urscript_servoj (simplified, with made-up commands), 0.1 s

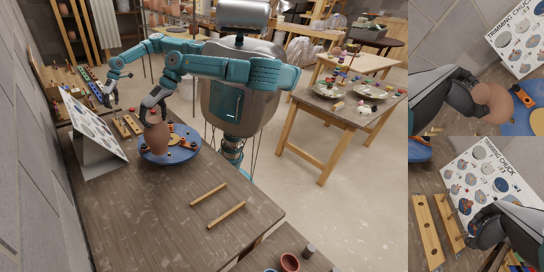R joints 95 91 -101 91 105 -42 -26, 459 -525 127, 0 0 -100, 96 30 0, 35, tips 15 22 124, 24 72 126, 6 72 125. L joints 117 10 -98 91 73 -73 77, 536 -37 278, -1 -1 -100, -99 16 1, 49, tips 15 -11 125, 24 -76 126, 6 -74 126. Torso joints 294. Base. Camera 910 509 706, -61 -50 -61, -65 76 3
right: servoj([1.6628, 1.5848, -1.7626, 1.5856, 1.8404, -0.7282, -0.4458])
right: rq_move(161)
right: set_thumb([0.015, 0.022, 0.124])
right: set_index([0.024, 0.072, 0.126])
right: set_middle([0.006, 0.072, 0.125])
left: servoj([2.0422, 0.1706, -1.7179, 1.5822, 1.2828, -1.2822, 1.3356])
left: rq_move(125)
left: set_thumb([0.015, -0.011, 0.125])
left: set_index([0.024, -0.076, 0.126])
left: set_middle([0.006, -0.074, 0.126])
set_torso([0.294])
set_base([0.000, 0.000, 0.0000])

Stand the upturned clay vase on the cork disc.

right: servoj([1.6628, 1.5865, -1.7627, 1.5881, 1.8388, -0.7273, -0.4446])
right: rq_move(162)
right: set_index([0.024, 0.073, 0.126])
right: set_middle([0.006, 0.071, 0.125])
left: servoj([2.0873, 0.1144, -1.6825, 1.6850, 1.3129, -1.3450, 1.4540])
left: rq_move(164)
left: set_thumb([0.016, -0.028, 0.123])
left: set_index([0.023, -0.068, 0.124])
left: set_middle([0.006, -0.065, 0.123])
